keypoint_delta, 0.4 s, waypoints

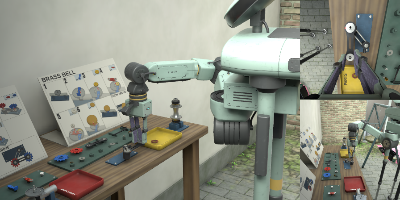R -62 606 1454, 0 100 0, -80 0 61, 21. Camera 675, -1 30 95, 100 4 0

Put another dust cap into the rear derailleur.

R500504499512500493488500511
